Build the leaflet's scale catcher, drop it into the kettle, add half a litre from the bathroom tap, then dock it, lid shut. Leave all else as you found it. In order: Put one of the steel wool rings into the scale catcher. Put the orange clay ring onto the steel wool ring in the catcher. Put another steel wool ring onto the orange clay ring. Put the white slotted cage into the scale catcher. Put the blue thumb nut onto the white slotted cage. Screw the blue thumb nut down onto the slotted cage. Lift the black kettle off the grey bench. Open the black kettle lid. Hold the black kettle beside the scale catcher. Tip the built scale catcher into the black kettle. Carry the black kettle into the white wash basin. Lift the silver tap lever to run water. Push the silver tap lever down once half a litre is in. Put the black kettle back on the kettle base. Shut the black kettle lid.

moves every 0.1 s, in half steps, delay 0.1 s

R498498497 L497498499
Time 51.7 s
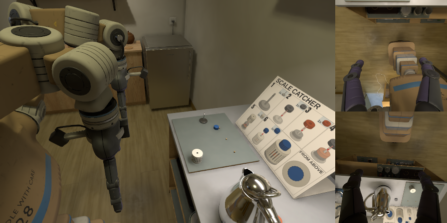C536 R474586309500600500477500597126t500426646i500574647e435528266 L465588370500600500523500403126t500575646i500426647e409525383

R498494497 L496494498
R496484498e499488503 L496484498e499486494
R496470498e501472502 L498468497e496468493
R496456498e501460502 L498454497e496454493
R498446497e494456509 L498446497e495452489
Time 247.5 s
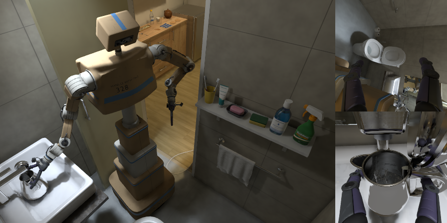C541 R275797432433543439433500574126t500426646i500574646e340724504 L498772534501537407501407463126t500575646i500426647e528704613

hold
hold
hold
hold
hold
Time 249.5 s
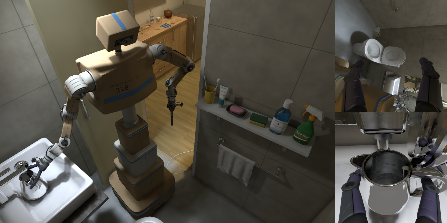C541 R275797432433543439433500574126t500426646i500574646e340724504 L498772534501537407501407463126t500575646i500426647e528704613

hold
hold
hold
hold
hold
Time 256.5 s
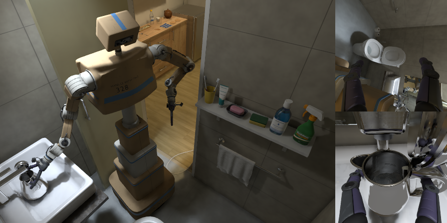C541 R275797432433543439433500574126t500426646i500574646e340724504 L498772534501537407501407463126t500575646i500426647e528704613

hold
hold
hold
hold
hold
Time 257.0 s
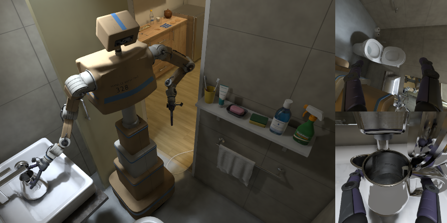C541 R275797432433543439433500574126t500426646i500574646e340724504 L498772534501537407501407463126t500575646i500426647e528704613

hold
hold
hold
hold
hold
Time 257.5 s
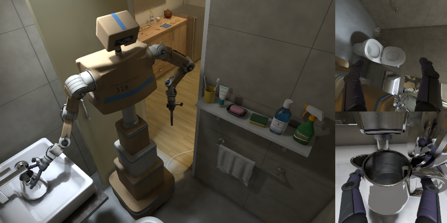C541 R275797432433543439433500574126t500426646i500574646e340724504 L498772534501537407501407463126t500575646i500426647e528704613

hold
hold
hold
hold
hold
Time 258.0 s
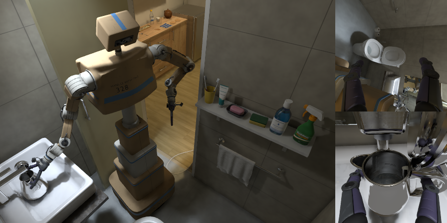C541 R275797432433543439433500574126t500426646i500574646e340724504 L498772534501537407501407463126t500575646i500426647e528704613

hold
hold
hold
hold
hold
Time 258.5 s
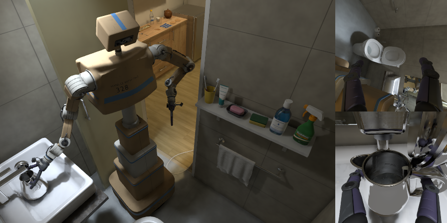C541 R275797432433543439433500574126t500426646i500574646e340724504 L498772534501537407501407463126t500575646i500426647e528704613

hold
hold
hold
hold
hold
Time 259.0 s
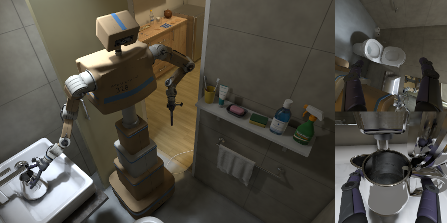C541 R275797432433543439433500574126t500426646i500574646e340724504 L498772534501537407501407463126t500575646i500426647e528704613

hold
hold
hold
hold
hold
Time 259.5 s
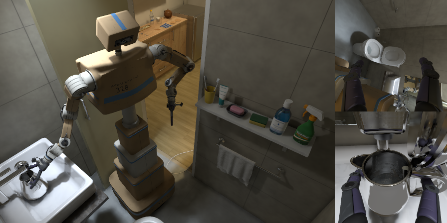C541 R275797432433543439433500574126t500426646i500574646e340724504 L498772534501537407501407463126t500575646i500426647e528704613

hold
hold
hold
hold
hold
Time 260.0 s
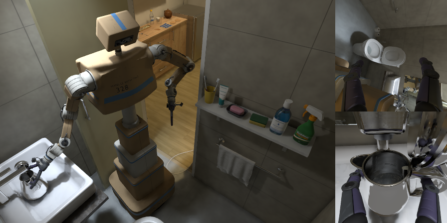C541 R275797432433543439433500574126t500426646i500574646e340724504 L498772534501537407501407463126t500575646i500426647e528704613

hold
hold
hold
hold
hold
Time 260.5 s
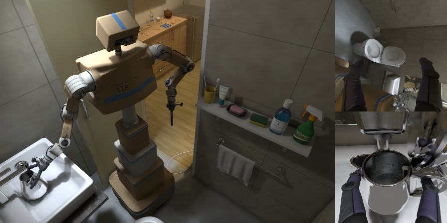C541 R275797432433543439433500574126t500426646i500574646e340724504 L498772534501537407501407463126t500575646i500426647e528704613

hold
hold
hold
hold
hold
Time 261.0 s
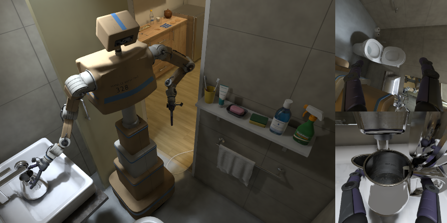C541 R275797432433543439433500574126t500426646i500574646e340724504 L498772534501537407501407463126t500575646i500426647e528704613

hold
hold
hold
hold
hold
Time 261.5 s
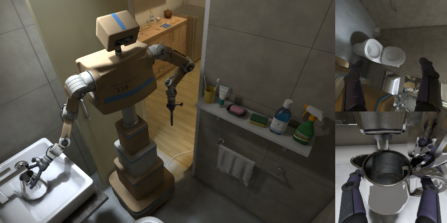C541 R275797432433543439433500574126t500426646i500574646e340724504 L498772534501537407501407463126t500575646i500426647e528704613

hold
hold
hold
hold
hold
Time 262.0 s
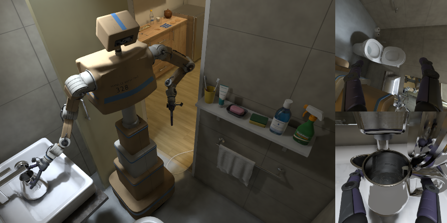C541 R275797432433543439433500574126t500426646i500574646e340724504 L498772534501537407501407463126t500575646i500426647e528704613

hold
hold
hold
hold
hold
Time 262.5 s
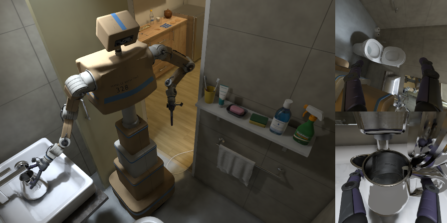C541 R275797432433543439433500574126t500426646i500574646e340724504 L498772534501537407501407463126t500575646i500426647e528704613

hold
hold
hold
hold
hold
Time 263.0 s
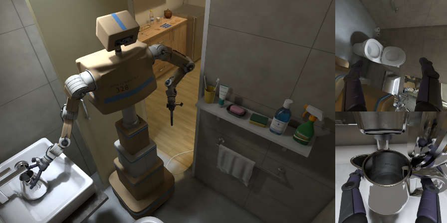C541 R275797432433543439433500574126t500426646i500574646e340724504 L498772534501537407501407463126t500575646i500426647e528704613

hold
hold
hold
hold
hold
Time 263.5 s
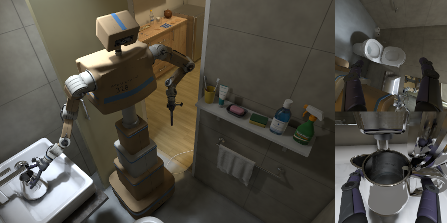C541 R275797432433543439433500574126t500426646i500574646e340724504 L498772534501537407501407463126t500575646i500426647e528704613

hold
hold
R501496492500506500500t500504500i500495500
R505494485500510502500t500506500
Ri500495500
